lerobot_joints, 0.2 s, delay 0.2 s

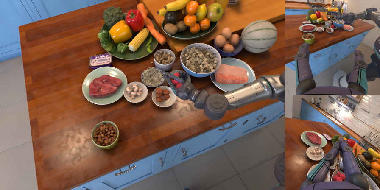R joints 26 90 143 131 -7 56 -27, 392 -342 196, 96 -25 -8, -17 -82 55, 0, tips 0 11 96, 8 18 104, -8 16 104. L joints 154 0 -22 118 -104 90 128, 308 108 244, 13 -95 -30, -99 -15 5, 83, tips 0 50 96, 8 -49 97, -8 -49 97. Torso joints 417. Camera 299 4 721, 23 -44 -87, -92 -39 -4
{"right_j1.pos": 26.4, "right_j2.pos": 90.1, "right_j3.pos": 142.9, "right_j4.pos": 131.0, "right_j5.pos": -7.3, "right_j6.pos": 55.9, "right_j7.pos": -26.9, "right_grip.pos": 0, "right_thumb_x.pos": 0.0, "right_thumb_y.pos": 11.0, "right_thumb_z.pos": 96.2, "right_index_x.pos": 7.6, "right_index_y.pos": 17.7, "right_index_z.pos": 104.0, "right_middle_x.pos": -7.6, "right_middle_y.pos": 16.3, "right_middle_z.pos": 104.0, "left_j1.pos": 153.7, "left_j2.pos": -0.1, "left_j3.pos": -21.7, "left_j4.pos": 117.6, "left_j5.pos": -103.9, "left_j6.pos": 90.4, "left_j7.pos": 127.8, "left_grip.pos": 100, "left_thumb_x.pos": 0.0, "left_thumb_y.pos": 50.0, "left_thumb_z.pos": 96.0, "left_index_x.pos": 7.6, "left_index_y.pos": -49.4, "left_index_z.pos": 96.7, "left_middle_x.pos": -7.6, "left_middle_y.pos": -49.4, "left_middle_z.pos": 96.7, "t1.pos": 416.5}

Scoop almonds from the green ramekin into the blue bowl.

{"right_j1.pos": 51.6, "right_j2.pos": 61.7, "right_j3.pos": 123.1, "right_j4.pos": 126.9, "right_j5.pos": -7.9, "right_j6.pos": 72.6, "right_j7.pos": -48.7, "right_grip.pos": 0, "right_thumb_x.pos": 1.0, "right_thumb_y.pos": 42.0, "right_thumb_z.pos": 62.2, "right_index_x.pos": 7.6, "right_index_y.pos": -21.5, "right_index_z.pos": 88.1, "right_middle_x.pos": -7.6, "right_middle_y.pos": -22.1, "right_middle_z.pos": 88.0, "left_j1.pos": 153.6, "left_j2.pos": 0.0, "left_j3.pos": -21.7, "left_j4.pos": 117.6, "left_j5.pos": -104.0, "left_j6.pos": 90.4, "left_j7.pos": 127.7, "left_grip.pos": 100, "left_thumb_x.pos": 0.0, "left_thumb_y.pos": 50.0, "left_thumb_z.pos": 96.0, "left_index_x.pos": 7.6, "left_index_y.pos": -49.4, "left_index_z.pos": 96.7, "left_middle_x.pos": -7.6, "left_middle_y.pos": -49.4, "left_middle_z.pos": 96.7, "t1.pos": 416.8}
